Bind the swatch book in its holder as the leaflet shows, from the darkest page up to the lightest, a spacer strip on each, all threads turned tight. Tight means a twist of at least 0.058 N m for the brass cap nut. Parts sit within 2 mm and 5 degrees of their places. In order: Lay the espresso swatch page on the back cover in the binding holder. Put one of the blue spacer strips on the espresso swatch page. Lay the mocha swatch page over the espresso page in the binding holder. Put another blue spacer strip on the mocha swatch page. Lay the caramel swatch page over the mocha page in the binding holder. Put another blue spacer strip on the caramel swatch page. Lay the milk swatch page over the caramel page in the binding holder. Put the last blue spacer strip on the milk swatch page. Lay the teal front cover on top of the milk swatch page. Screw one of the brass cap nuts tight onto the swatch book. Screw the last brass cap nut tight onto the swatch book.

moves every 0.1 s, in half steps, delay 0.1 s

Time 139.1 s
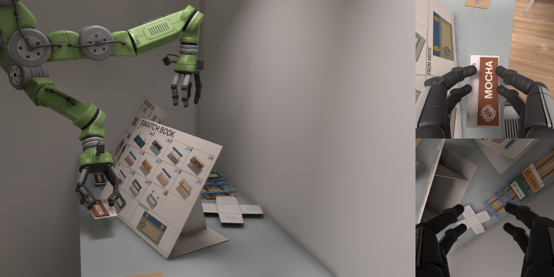C513 R489542576500600500536500593063t518460647i518540647m482540647r482460647e422500541 L437602505528579446411500454028t518523645i518480644m482470647r482529646e359528577

L462458578500504500500
L462466582
L463472585500504500500
L463476585499504502500
L464478588499504502500
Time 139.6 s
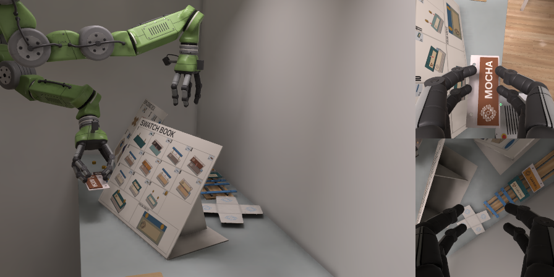C513 R489542576500600500536500593063t518460647i518540647m482540647r482460647e423500541 L426592529526579445410500457028t518523645i518480644m482470647r482529646e339530594

L464482590
L464488590500502500500
L466490591500504500500
L468494592
L471498592502504501500
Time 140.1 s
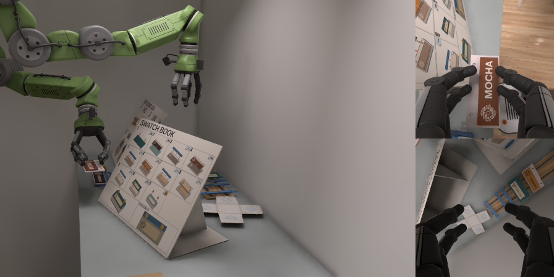C513 R489542576500600500536500593063t518460647i518540647m482540647r482460647e423500541 L418588551525579444409500460028t518523645i518480644m482470647r482529646e328529600

L471502592
L472506593500504500500
L474512594500504500500
L477516593500504500500
L480522592
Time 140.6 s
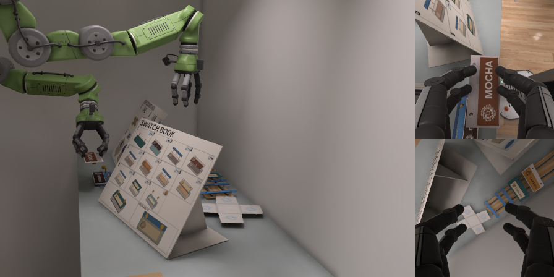C513 R489542576500600500536500593063t518460647i518540647m482540647r482460647e423500541 L411589576523579443407500462028t518523645i518480644m482470647r482529646e321528601

L482528591502504501500
L485536586502506501500
L489544576
L493548553500502500500
L497544530
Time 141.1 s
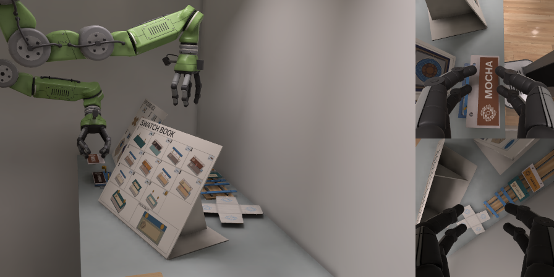C513 R489542576500600500536500593063t518460647i518540647m482540647r482460647e422500541 L407598599521579442406500466028t518523645i518480644m482470647r482529646e326530602

L499526513
L498510503503500499500
hold
hold
hold
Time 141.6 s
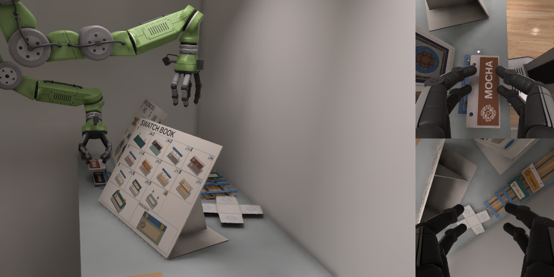C513 R488542576500600500536500593063t518460647i518540647m482540647r482460647e422500541 L407603601521579442406500466028t518523645i518480644m482470647r482529646e328532603

hold
hold
hold
L499500497
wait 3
L498500499
L497502498
